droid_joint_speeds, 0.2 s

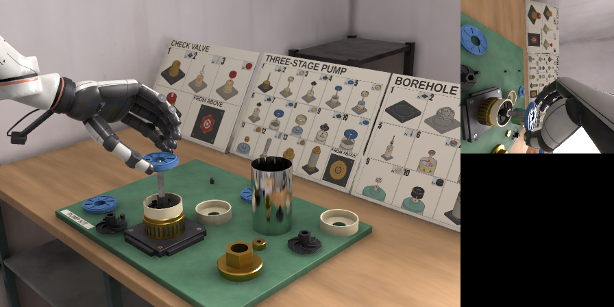R joints -38 -1 131 -100 54 46, 561 134 195, 36 -65 -66, 90 43 7, 67, tips 22 22 177, 30 114 178, 5 106 177, -18 105 173, -39 108 155. Torso joints 484. Base. Camera -61 -712 594, 65 67 -36, 71 -71 -4

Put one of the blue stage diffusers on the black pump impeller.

[0.01, 0.25, 0.11, -0.34, -0.02, 0.51, 0.62, 0.000, 0.000, 0.000, 0.000, 0.000, 0.000, 0.000, 0.000, 0.000, 0.000, 0.000, 0.000, 0.000, 0.000, 0.000, 0.000, 0.000, 0.000, 0.00]
